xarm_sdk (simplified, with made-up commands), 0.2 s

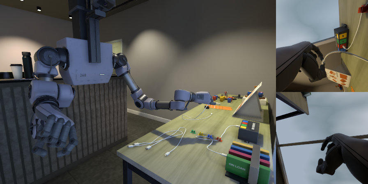R 510 -348 1030, 46 -50 -73, 84 51 18, 16, tips 15 25 108, 23 68 109, 5 44 74, -11 40 66, -27 38 59. L 568 570 1013, 9 94 -32, -98 4 -17, 4, tips 15 -32 108, 22 -57 110, 5 -45 62, -12 -44 56, -28 -41 51. Base. Camera 874 -411 1239, -70 70 -16, 71 71 0
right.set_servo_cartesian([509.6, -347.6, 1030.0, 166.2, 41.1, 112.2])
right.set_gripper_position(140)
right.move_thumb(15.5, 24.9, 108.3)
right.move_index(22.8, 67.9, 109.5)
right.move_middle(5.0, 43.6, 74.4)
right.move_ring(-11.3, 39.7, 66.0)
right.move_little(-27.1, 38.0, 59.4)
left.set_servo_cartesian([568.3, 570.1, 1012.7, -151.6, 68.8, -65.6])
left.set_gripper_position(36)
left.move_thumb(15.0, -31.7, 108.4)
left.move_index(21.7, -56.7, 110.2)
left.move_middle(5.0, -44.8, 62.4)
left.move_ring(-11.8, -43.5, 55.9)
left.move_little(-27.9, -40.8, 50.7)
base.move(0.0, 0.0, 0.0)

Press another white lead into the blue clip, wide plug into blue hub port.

right.set_servo_cartesian([509.5, -346.3, 1029.7, 166.2, 41.0, 112.2])
right.set_gripper_position(137)
right.move_thumb(15.4, 24.8, 108.3)
right.move_index(22.7, 68.0, 109.5)
right.move_middle(5.0, 42.8, 74.6)
right.move_ring(-11.4, 39.6, 66.0)
right.move_little(-26.9, 38.0, 59.5)
left.set_servo_cartesian([568.2, 571.4, 1013.3, -151.6, 68.8, -65.6])
left.set_gripper_position(0)
left.move_thumb(17.0, -41.4, 104.4)
left.move_index(20.7, -46.3, 104.1)
left.move_middle(5.0, -44.8, 62.3)
left.move_ring(-11.9, -43.5, 56.0)
left.move_little(-27.7, -40.9, 50.7)
base.move(-0.2, 1.0, 0.0)
